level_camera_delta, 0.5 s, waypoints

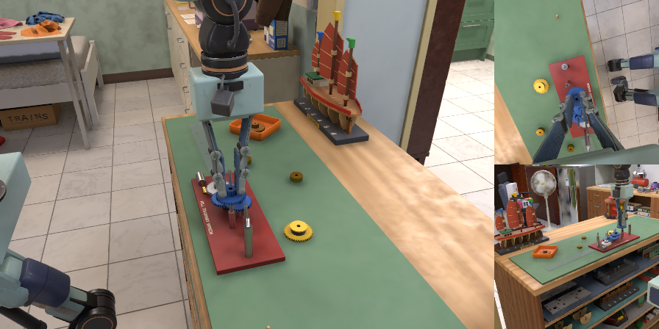R -35 351 538, -1 100 0, -96 -1 -26, 16. Base. Camera 465, -1 51 86, 100 2 0

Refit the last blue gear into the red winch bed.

R500513500500500500492 B500500500
